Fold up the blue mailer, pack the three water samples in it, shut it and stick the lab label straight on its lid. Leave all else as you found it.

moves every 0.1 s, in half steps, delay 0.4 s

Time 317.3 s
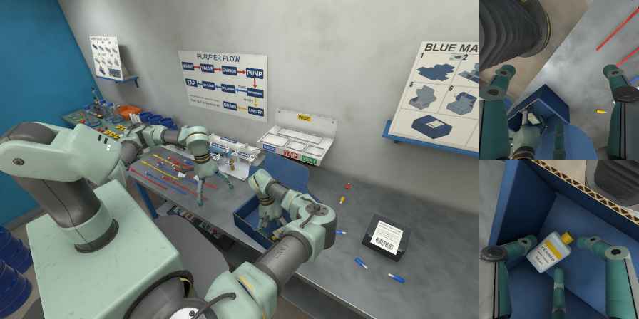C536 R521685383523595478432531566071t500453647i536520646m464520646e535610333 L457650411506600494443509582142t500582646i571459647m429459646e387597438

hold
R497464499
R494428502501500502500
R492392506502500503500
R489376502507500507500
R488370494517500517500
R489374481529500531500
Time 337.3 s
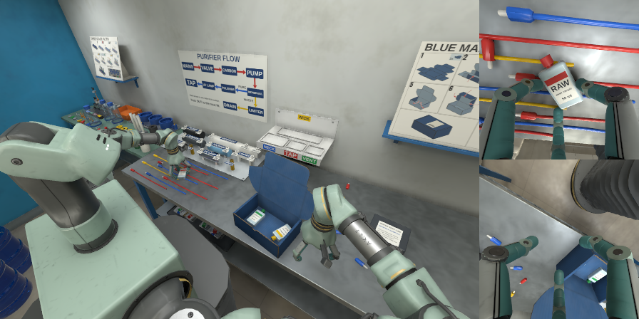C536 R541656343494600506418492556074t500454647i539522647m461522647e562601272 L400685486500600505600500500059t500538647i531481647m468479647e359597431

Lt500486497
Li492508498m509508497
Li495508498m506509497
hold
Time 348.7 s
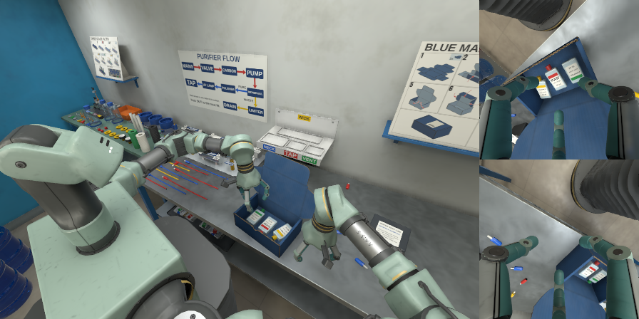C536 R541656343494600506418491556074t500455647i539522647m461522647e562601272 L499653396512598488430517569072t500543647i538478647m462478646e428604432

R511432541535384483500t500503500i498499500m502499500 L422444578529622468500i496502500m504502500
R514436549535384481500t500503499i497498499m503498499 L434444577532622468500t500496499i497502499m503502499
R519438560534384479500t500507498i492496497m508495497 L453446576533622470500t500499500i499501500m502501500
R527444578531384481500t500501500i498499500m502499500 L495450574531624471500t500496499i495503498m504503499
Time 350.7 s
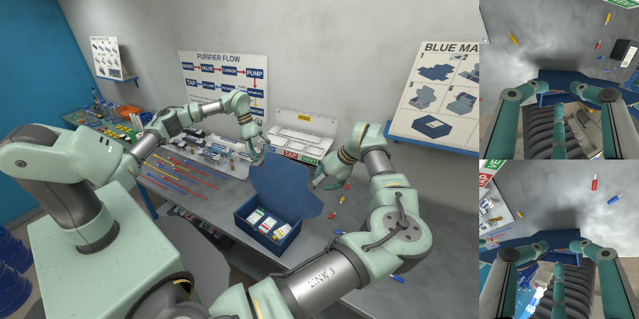C536 R557628389470591529503531405040t500472647i524514647m476514647e556583305 L508628436529591472595470501040t500528647i524486647m476486647e423583434

hold
hold
hold
R494520495498504501500 L494522495498496501500
R490544490497508502500 L490544490498492504500
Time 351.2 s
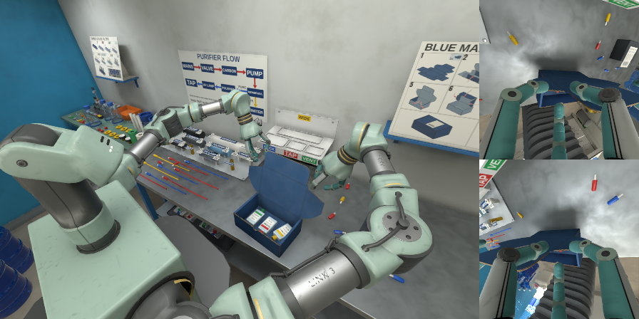C536 R557628390470591529503531405040t500472647i524514647m476514647e556583305 L508628436529591472595470501040t500528647i524486647m476486647e423583434

R488564486497510502500 L488564486496490505500
R488568486495514503500 L488568486496484505500
R490554485490536510500 L486554490490464510500
R494534485483560517500 L485534496483440517500
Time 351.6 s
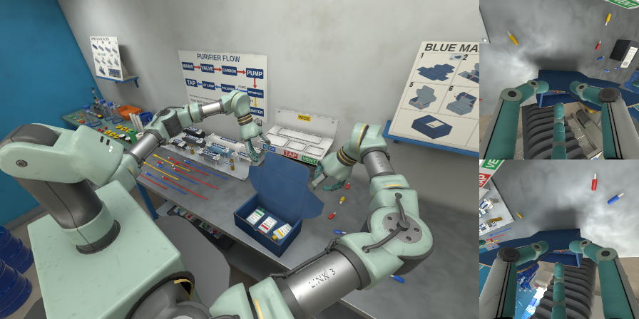C536 R557630389470591528502530405040t500472647i524514647m476514647e556583304 L508629436529591472595470502040t500528647i524486647m476486647e422583434

R499516484476580521500 L484518499477420523500
R499508484474590523500 L484508499475410524500
R492504481474594523500 L482504491477406523500
R484502480478598520500 L480500482479402522500
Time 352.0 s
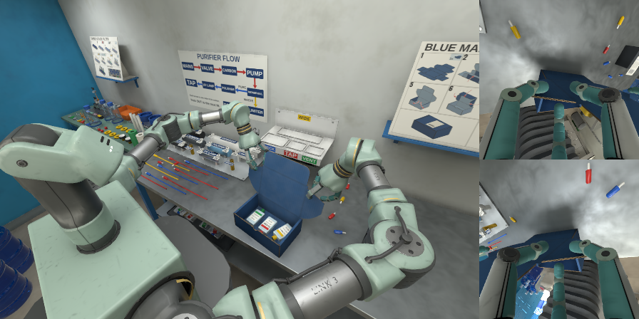C536 R556640387471591528490527404040t500472647i524514647m476514647e557590302 L506639434529592472595474515040t500528647i524486647m476486647e420589435

R474498479479600519500 L481498472481400518500
R466498482483600517500i500502500 L483498465481400518500m500502499
R461498486484600519500i499503500 L488498462481400515500i498497500
R460500491486600519500 L494500460479400512500
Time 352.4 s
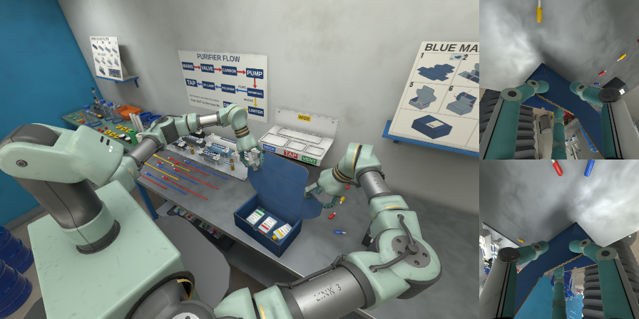C536 R555641385473592529445510417040t500472647i524513647m476514647e558592299 L504641434530592475580490559041t500528647i525487647m476485647e417591436

R461500496490600521500i498503500 L500500458477400509500i497496500m499503500
R460500501493600525500i497503500 L505500458475400505500m499503500
R461500507495600528500i497503500 L509500460473400504500i497497500
R465502509497590527500 L512502465473412504500m500501500
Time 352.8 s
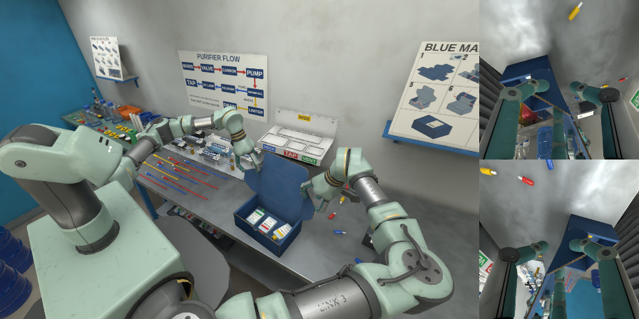C536 R551641383481593532410497456041t500472647i526512647m476514647e560594294 L502641430533593482539503592041t500528647i526488647m476484646e412593437

R485498506500534510500i497503500 L506498484491466501500m501499500
R505496497502470489500 L496496505511530498500
R522492492506416474500 L493492522525582495500i498497500
R527490493509390467500 L494492526533608492500
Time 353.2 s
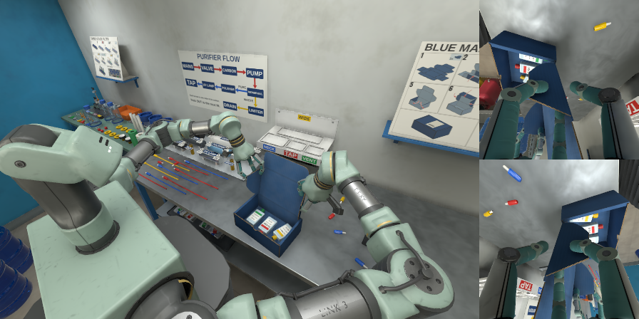C536 R546642383488592536402484507041t500472647i525514647m476514647e560597292 L502642424537592489488517598041t500528647i525486647m475487646e411596437

R526490499512380465500 L498490526536620489500
R524484503513384467500i499500500 L501484523535618488500
R522458507513412476500 L505458521526590489500
R520430508510450490500i500499500 L508432522510550490500i500501500
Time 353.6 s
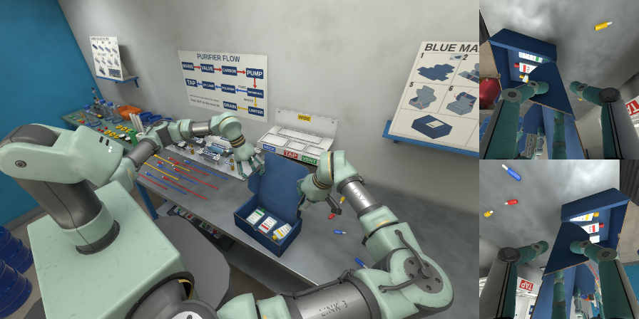C536 R546642383487592536401488495040t500472647i523515647m476514647e560597292 L503642425536592488500513599040t500528647i523485647m476486646e411596437

R523424509512498518500i501498500 L509424523484500487500i501502500
R526436509513538544500i502498500 L509436528455462485500
R530456508512562567500 L507456532434438485500
R533472509507572580500 L507472532419428488500i501501500
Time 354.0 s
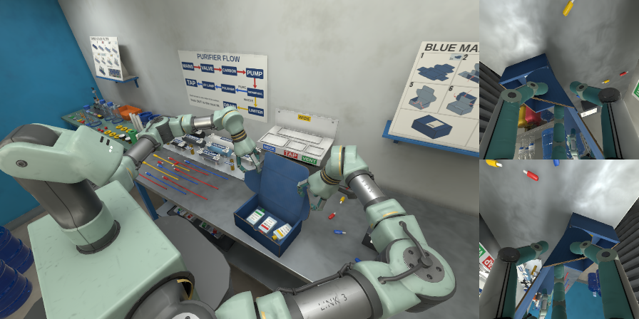C536 R550640384483593533416504445040t500472647i523516647m476514647e560592294 L503640428534593484551497586040t500528647i523484647m476486646e412591437

R531482510502572588500 L507480532412428492500
R527486511498570592500 L509486528408430498500
R514494520494560587500 L519494516412440500500
R501502526495550577500 L526502502422450503500
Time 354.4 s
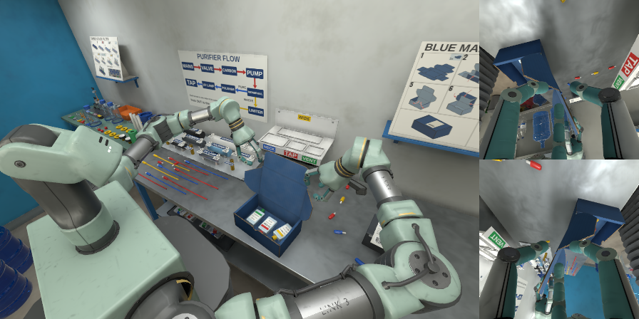C536 R554629386469585543411489456040t500472647i524514647m476514647e560591292 L505629433544585471539511591040t500528647i524485647m476486646e411591437

R493504525496532554500 L523504494445468501500
R493504515497518531500 L514504495470482502500
hold
L501498494
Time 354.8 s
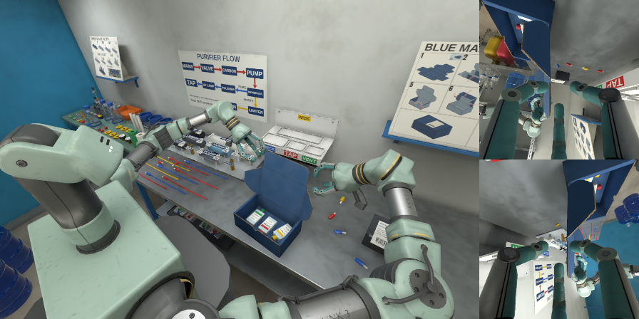C536 R557627388453568556414451486040t500472647i524514647m476514647e560600290 L507627436558568455510549587040t500528647i524486647m476486646e408600437

hold
hold
R472496512502500499500 L514496471502502499500
R449494525505496494500 L528494449507506495500
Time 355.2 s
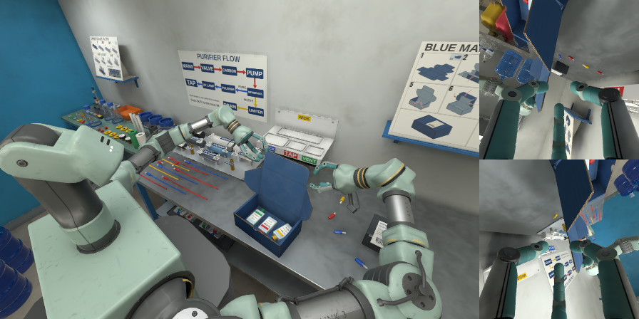C536 R556627392446557562427432499040t500472647i524514647m476514647e559606292 L510627436564557449498568573040t500528647i524486647m476486646e409606437

R443490527520482479500 L530490445522518482500
R458486520533466463500 L522486461539534468500
R474484511545454449500 L513484476554546458500
R482482505550446442500 L506482481560552454500
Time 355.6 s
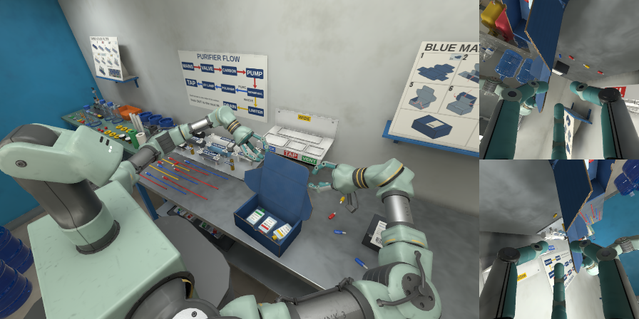C536 R555627393446557562427432499040t500472647i524514647m476514647e559606292 L512627434564557449498568573040t500528647i524486647m476486646e409606436

R478484496553444439500 L499484477561554451500
R468488486553444439500 L487488467562556450500
R460494474553446439500 L476492458562556450500
R452498465553446439500 L469498451564554449500
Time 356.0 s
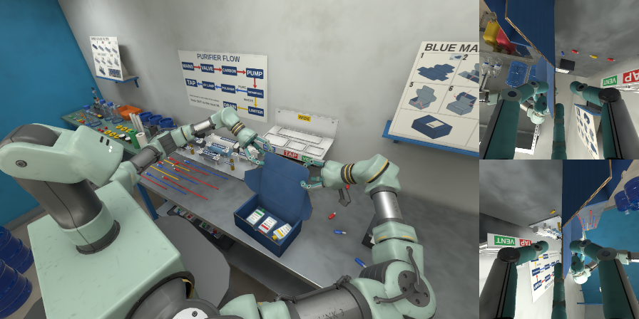C536 R549626396446557562418449475040t500472647i524514647m476514647e559607293 L515626428564557449521551583040t500528647i524486647m476486646e411606436

R451506461556448437500m501503500 L463506450566552447500
R451512461556450437500m502504500 L463512450567548446500i499504500
R456520460558452436500i499497500 L464518455567546446500m501497501
R459524462558454436500m503504500 L464522459567546446500i499505499m502497500
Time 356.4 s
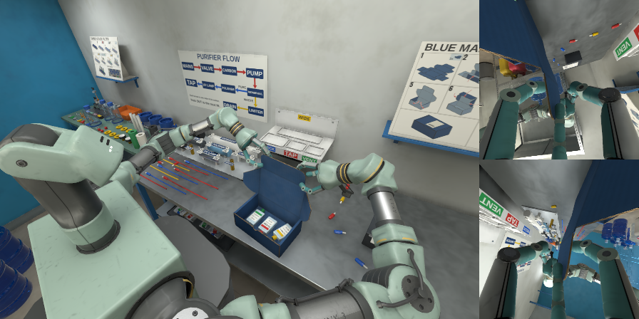C536 R544624394446557562420488442041t500472647i525515647m475512647e559607292 L514624423564557449555512583041t500528647i525484647m475487646e409607436

R462526463559454435500m504504500 L466524461569546445500
R467526467551460440500i499497499m505504499 L470524467562540450500i499505499m503497500
R484516480523484474500m505505499 L482514481527516476500m504497500
R499506496490510514500i500497499m505505499 L497504499487490509500m503496500
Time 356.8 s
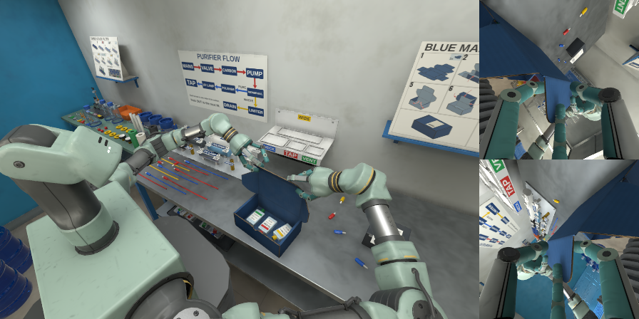C536 R537626388448556565441532426042t500472647i525515647m473512647e560611284 L508626416567556452571468562042t500528647i524484647m474487647e401610437

R516496509464532547500m504506500 L512496514451468534500i501504499
R524492517450544561500m504506500 L518490522434456548500m503496500
R525488519443550566500 L519486524429452552500m502497500
R523486516443550566500i500501500m503503500 L513484523431452552500
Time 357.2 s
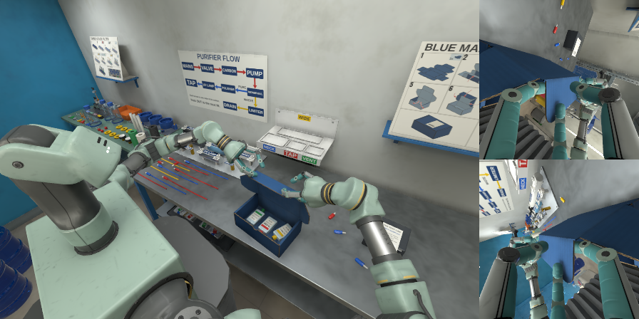C536 R533629384451553569466561429039t500472647i523514647m475512646e560615276 L504629412571553455569438537039t500528647i523486647m475488647e394614436

R530484498454540553500 L496484532445460543500i501501500
R542484480467530540500i500502500m501501500 L479484544459470533500m499502500
R553484468476522529500m501500500 L464484554470478523500i500499500
R556486461480518521500m499498500 L460484554476482519500m498502500
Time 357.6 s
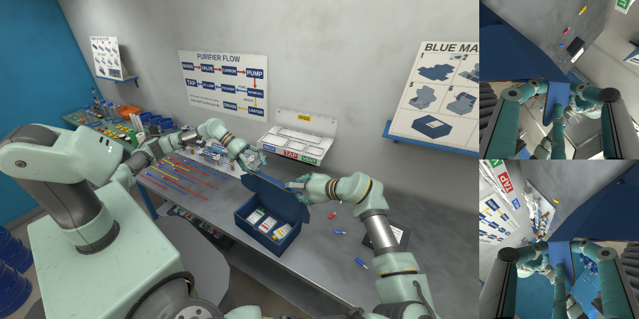C536 R537628387449555566436527428040t500472647i524512646m477516646e560614279 L507628415569555452569473568039t500528647i524488646m477484647e397613436

R543488470486512515500m498497500 L470488540i500498501m499501500
L481492522
L493496507497498502500
Rm499499500 Li499499500
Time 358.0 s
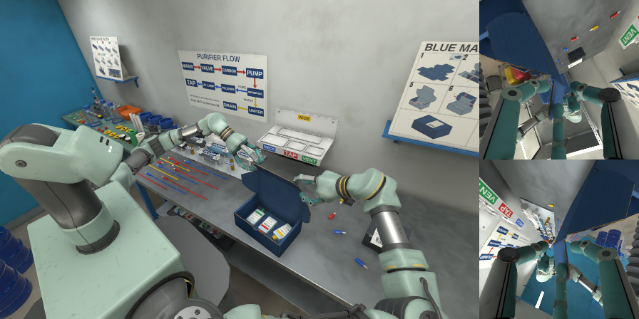C536 R543626385448555565421498438040t500472647i524514646m478517646e560611280 L504626422567556450558503581040t500528647i525488646m477485647e398610437

hold
hold
hold
hold
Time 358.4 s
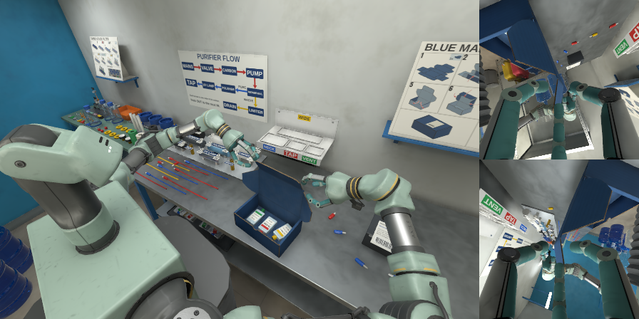C536 R547625382447556564419491442040t500472647i524514646m476514646e561609278 L501625426566556450555509583040t500528647i525487647m476486647e395609437

hold
L498498497
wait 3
R501488494494502499500t500492500i508504500m493504500 L496488501501498504500t500508500i507496500m493496500
R506480491490506500500t500483500i515508500m485509500 L492478503500494510500t500516500i514492500m486492500
R509472489486508497500t500476500i521512500m479512500 L488470508500492514500t500523500i521488500m479488500
R512470489484508499500t500474500i524514500m476514500 L488468511502490518500t500526500i524486500m476487500
R516472491483508497500t500475500i523513500m477513500 L490472514504492517500t500525500i524487500m476487500
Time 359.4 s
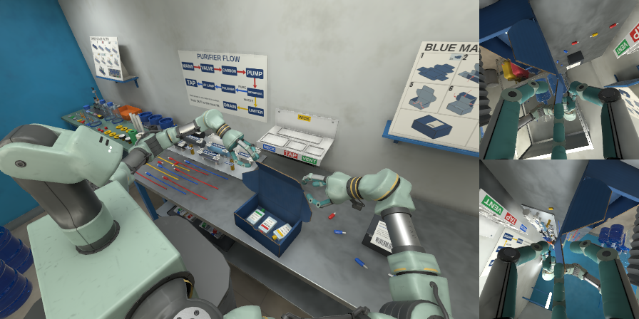C536 R548625382447556564419491442040t500472647i524514646m476514646e561609278 L501625426566556450555509583040t500528647i524486647m476486647e395609437

R521476495484508494500 L495478521505494518500i516491499
R525482497483506493500t500491499 L498484526507494517500t500509499i509495499m491495499
R527490501484504491500 L500490529507496517500
R528496502486502490500 L500494529509496513500
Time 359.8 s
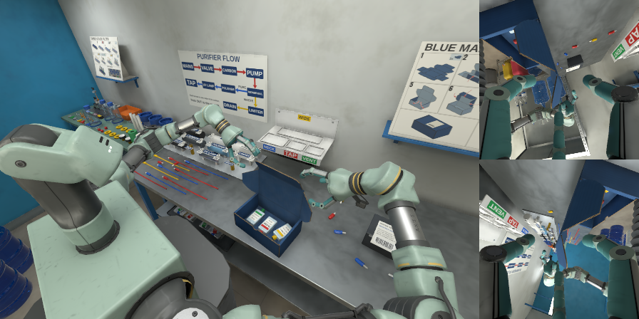C536 R549622380450561562417487445093t500445647i547527647m453527647e562605278 L500622428564561453550513585092t500555647i546473648m454473647e396605438

R528498505488502489500 L503498529509498513500
R529500507488502489500 L505502528509498513500
R527504508488502489500 L507504527509498513500
R522508511488502489500 L509508520511498512500
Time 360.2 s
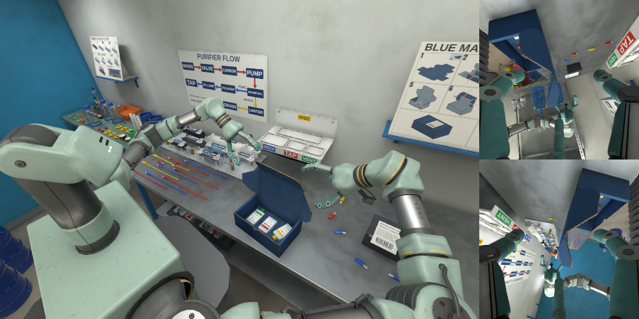C536 R554620380454568557415486449119t500432647i558534647m442534647e562600280 L500620432559568457547515587119t500567646i559466647m441466647e398599438

R512514514489502491500 L513512515511498512500
R501516516492502491500 L516516501
R489518515 L516518491505500507500
R483518514 L515518483
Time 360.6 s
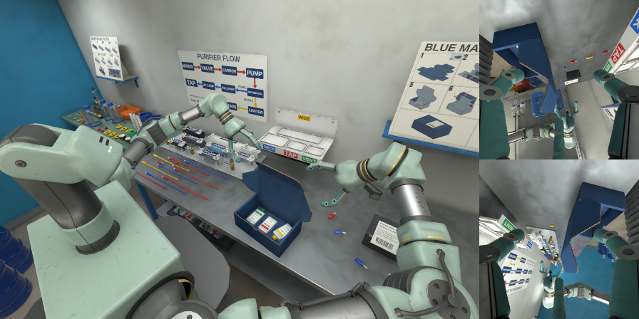C536 R558621382459574553414487451119t500432646i558534647m442534647e562595284 L500621437555574461545514588120t500568646i559466647m441466647e402595438

R476516511 L514518478
R475516513 L513516474
R476516511 L513516474
R481510508 L509510482
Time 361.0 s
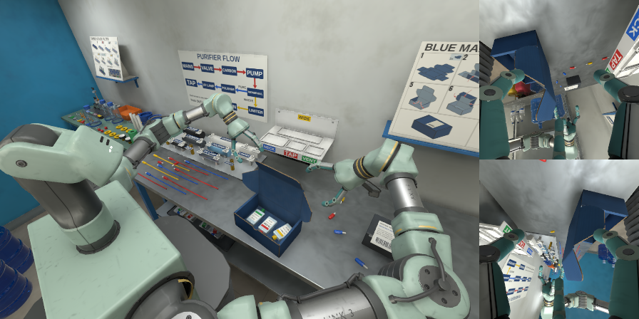C536 R559624384462578550413488452119t500432646i558534647m442534647e561594288 L503624438551578464544512589120t500568646i559466647m441466647e406594438

hold
R493500500500500500500
hold
hold
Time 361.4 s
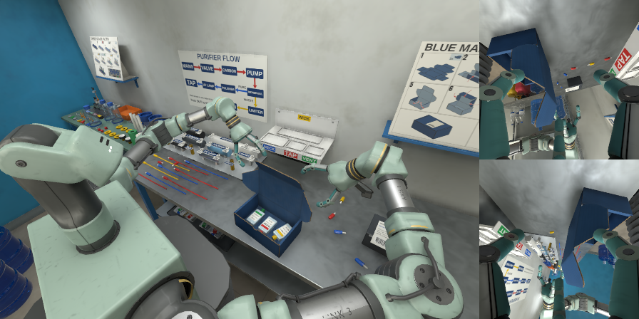C536 R556626386463578550413489452119t500432646i558534647m442534647e561596290 L505626435551578464544512589120t500568646i559466647m441466647e408595438

hold
R483506483 L485504481
R469512466 L469512466
R455518453499496498500 L454518451502502499500
R449518448501494497500 L448520446503506501500
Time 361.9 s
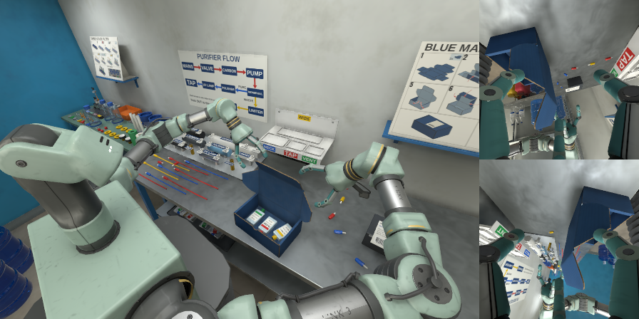C536 R555627387462578550413488452119t500432646i558534647m442534647e561596290 L506627434551578464544512589120t500568646i559466647m441466647e408596438

R448520446499490496500 L447520444504510499500
R448524446499486496500 L451524446506514501500
R452530451500480493500e501524466 L455530449508518502500
R455538456500476490500e500522478 L458538453513524501500
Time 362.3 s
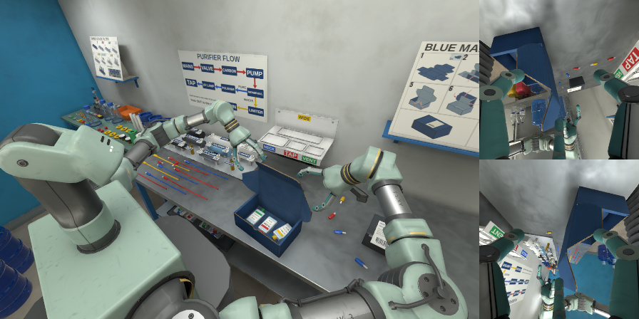C536 R552629383462578549413489452119t500432646i558534647m442534647e561598286 L503629430551578464544512589120t500568646i559466647m441466647e404598438

R463546465501468484500m500501500e499520491 L468544461516532499500
R472548478502460479500m501501500 L478548471520540498500
R486548497501450473500 L498548487526550499500
R498542518500442468500 L517542500530560501500
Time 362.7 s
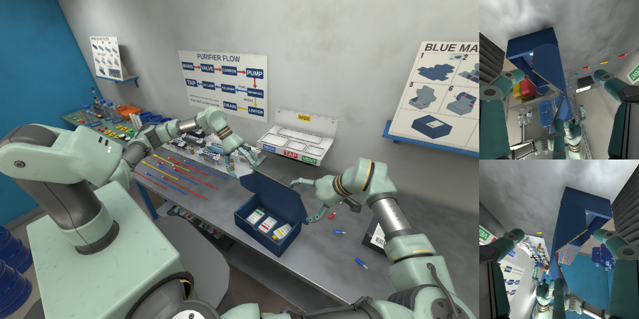C536 R544633375462579547416491447120t500432646i558534647m441534647e562601279 L495633422549579464549509586120t500568646i559466647m441466646e397600438

R512532538497436468500m504500500 L538530513532564504500m503499501
R518522551493438468500m505500501 L550520519531562510500
R522508560490448471500 L560508524530550511500m505499501
R525494565489464474500m507498502 L564496529526534513500m506501501
